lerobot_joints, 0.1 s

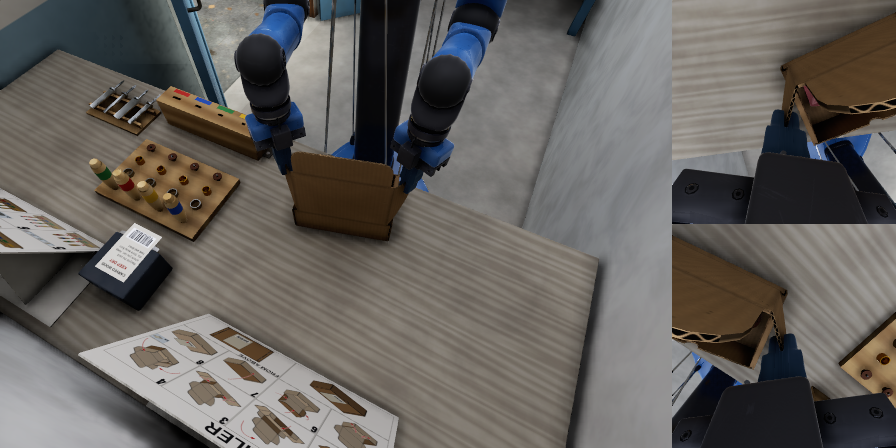R joints -11 9 103 3 -105 -24, 501 -124 170, 11 8 -99, 59 -81 0, 2. L joints -11 8 105 3 -105 -22, 496 125 170, 12 -8 -99, -55 -83 0, 2. Torso joints 791. Base. Camera 960 92 770, -50 -12 -86, -22 98 -1
{"right_j1.pos": -10.7, "right_j2.pos": 9.3, "right_j3.pos": 103.3, "right_j4.pos": 3.3, "right_j5.pos": -105.3, "right_j6.pos": -24.2, "right_grip.pos": 2, "left_j1.pos": -10.7, "left_j2.pos": 8.3, "left_j3.pos": 104.7, "left_j4.pos": 3.1, "left_j5.pos": -105.3, "left_j6.pos": -21.8, "left_grip.pos": 2, "t1.pos": 791.1, "forward.pos": 0.0, "left.pos": 0.0, "turn_left.pos": 0.0}

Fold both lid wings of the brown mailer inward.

{"right_j1.pos": -14.4, "right_j2.pos": 8.4, "right_j3.pos": 104.5, "right_j4.pos": 0.2, "right_j5.pos": -104.9, "right_j6.pos": -2.5, "right_grip.pos": 0, "left_j1.pos": -14.3, "left_j2.pos": 7.8, "left_j3.pos": 105.3, "left_j4.pos": 0.3, "left_j5.pos": -105.1, "left_j6.pos": -0.1, "left_grip.pos": 0, "t1.pos": 791.2, "forward.pos": 0.1, "left.pos": 0.1, "turn_left.pos": 0.0}
